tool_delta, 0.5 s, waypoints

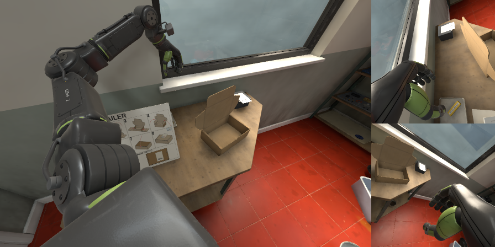R 436 215 65, 2 99 17, 8 -17 98, 37, tips 15 21 124, 21 73 125, 4 73 125, -12 74 122, -28 76 109. L -60 278 603, -4 99 -15, -69 -14 -71, 60, tips 15 -9 124, 21 -84 125, 4 -84 125, -13 -85 122, -27 -87 109. Base. Head 46 46. Camera 640, 0 72 70, 100 0 0

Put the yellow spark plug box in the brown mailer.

R500500500500500500501t500500500i500500500m500500500l500500500 L435528536498515478501t500500500i500500500m500500500r500500500 B500500500
